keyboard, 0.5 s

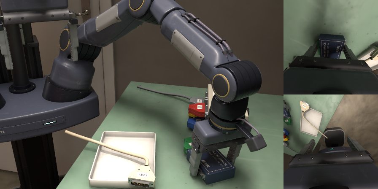R -191 192 561, 0 100 0, -92 0 -39, 110. L 159 441 551, -6 98 16, -94 0 -34, 84. Camera 460, 0 43 90, 100 0 0

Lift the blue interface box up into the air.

R> d6 f13 w14 k3 q5 l3 x30 L> a3 r32 q2 x10
